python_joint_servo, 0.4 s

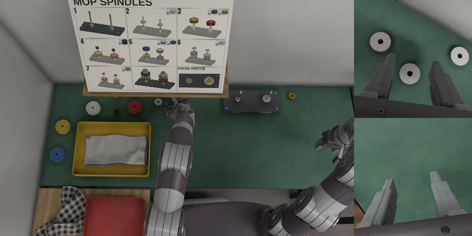R joints 42 19 4 117 0 40 -26, 318 -419 132, -1 0 -100, 26 96 0, 49. L joints -14 13 62 68 -81 17 -77, 568 125 45, 59 15 -80, 24 -97 0, 50. Torso joints 634. Base. Camera 79 144 1287, 32 -2 -95, -8 -100 -1
right.servo_j([0.728, 0.332, 0.064, 2.046, -0.003, 0.704, -0.459])
right.gripper.move(0.049)
left.servo_j([-0.248, 0.227, 1.080, 1.193, -1.406, 0.293, -1.335])
left.gripper.move(0.050)
torso.move(0.634)
base.move(0.000, 0.000, 0.000)

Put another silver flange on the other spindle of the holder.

left.servo_j([-0.248, 0.231, 1.092, 1.178, -1.415, 0.294, -1.327])
